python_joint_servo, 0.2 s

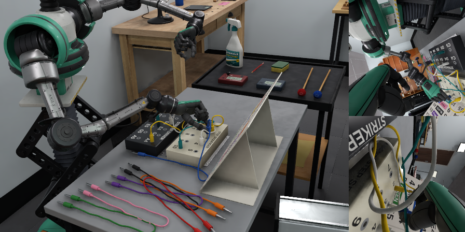R joints 19 34 -38 107 -10 -47 -14, 563 -175 890, 66 -49 -57, 61 79 3, 2, tips 15 35 124, 16 58 125, 7 45 62, -10 42 56, -22 42 51. L joints 106 41 -124 70 0 83 -2, 509 107 1074, 26 -86 -43, 95 30 -1, 8, tips 15 -30 124, 15 -63 125, 6 -43 74, -10 -40 66, -22 -39 59. Torso joints 313. Base. Camera 519 -1345 1550, -5 89 -46, 100 2 -7
right.servo_j([0.325, 0.590, -0.663, 1.862, -0.167, -0.825, -0.244])
right.gripper.move(0.002)
right.move_thumb(0.015, 0.035, 0.124)
right.move_index(0.016, 0.058, 0.125)
right.move_middle(0.007, 0.045, 0.062)
right.move_ring(-0.010, 0.042, 0.056)
right.move_little(-0.022, 0.042, 0.051)
left.servo_j([1.857, 0.719, -2.159, 1.226, 0.000, 1.455, -0.033])
left.gripper.move(0.008)
left.move_thumb(0.015, -0.030, 0.124)
left.move_index(0.015, -0.063, 0.125)
left.move_middle(0.006, -0.043, 0.074)
left.move_ring(-0.010, -0.040, 0.066)
left.move_little(-0.022, -0.039, 0.059)
torso.move(0.313)
base.move(0.000, 0.000, 0.000)

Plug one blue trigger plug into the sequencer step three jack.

right.servo_j([0.320, 0.588, -0.664, 1.870, -0.173, -0.830, -0.242])
right.gripper.move(0.000)
right.move_thumb(0.016, 0.050, 0.120)
right.move_index(0.018, 0.045, 0.121)
right.move_ring(-0.011, 0.043, 0.056)
left.gripper.move(0.009)
left.move_thumb(0.015, -0.029, 0.125)
left.move_index(0.015, -0.063, 0.126)
left.move_ring(-0.010, -0.040, 0.065)
left.move_little(-0.021, -0.040, 0.059)
